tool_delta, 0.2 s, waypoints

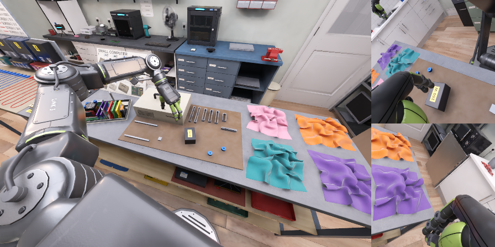R 567 351 -12, 0 100 0, 89 0 46, 0, tips 14 43 123, 24 50 125, 6 51 126, -10 41 60, -21 40 55. L -77 413 444, 1 100 0, -72 1 69, 96, tips 15 9 124, 23 -102 125, 6 -102 125, -10 -41 66, -22 -39 59. Base. Head 28 48. Camera 569, 0 74 67, 100 0 0

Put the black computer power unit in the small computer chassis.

R500500500500500500500t502503499i500499500m500498499r500500500l500500499 L493479508500500518499t500500500i500500500m500500500r500500500l500500500 B500500500
